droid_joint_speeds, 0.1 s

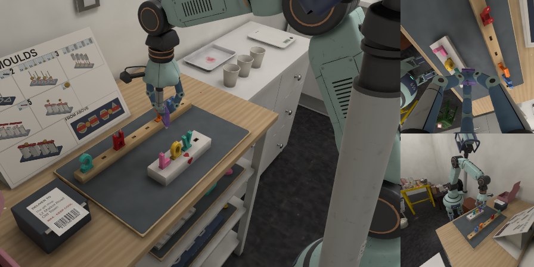R joints -19 19 87 -3 66 61, 478 161 163, -1 0 -100, 75 -66 -1, 5, tips 0 -6 146, 5 3 145, -17 10 146. Torso joints 227. Base. Camera -165 550 691, 60 -49 -63, -60 -80 5

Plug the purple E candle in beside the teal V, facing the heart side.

[0.20, -0.15, 0.24, 0.01, -0.07, 1.57, 1.00, 0.000, 0.000, 0.000, 0.000, 0.000, 0.000, 0.000, 0.000, 0.000, 0.000, 0.000, 0.000, 0.00]
